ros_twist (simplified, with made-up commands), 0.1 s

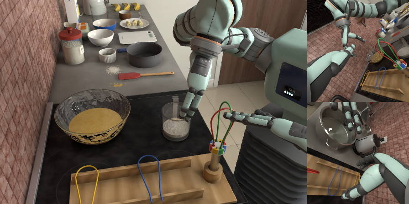R 561 -67 298, -2 -28 -96, 82 54 -17, 70, tips 12 -2 105, 18 81 106, 3 80 105. L 534 99 272, 14 -45 -88, -27 84 -47, 24, tips 47 -87 62, 22 -118 84, 3 -130 85. Base. Camera 927 267 657, -49 -64 -59, -79 61 0

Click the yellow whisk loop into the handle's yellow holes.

right_twist: {linear: {x: 0.249, y: -0.163, z: -0.082}, angular: {x: 0.68, y: 0.29, z: -1.14}}
right_gripper: {position: 0.070}
right_thumb: {thumb_x: 0.000, thumb_y: 0.000, thumb_z: 0.000}
right_index: {index_x: 0.000, index_y: 0.000, index_z: 0.000}
right_middle: {middle_x: 0.000, middle_y: 0.000, middle_z: 0.000}
left_twist: {linear: {x: -0.061, y: -0.267, z: -0.044}, angular: {x: 0.00, y: 0.00, z: 0.00}}
left_gripper: {position: 0.024}
left_thumb: {thumb_x: 0.000, thumb_y: 0.000, thumb_z: 0.000}
left_index: {index_x: 0.000, index_y: 0.000, index_z: 0.000}
left_middle: {middle_x: 0.000, middle_y: 0.000, middle_z: 0.000}
cmd_vel: {linear: {x: 0.000, y: 0.000}, angular: {z: 0.00}}
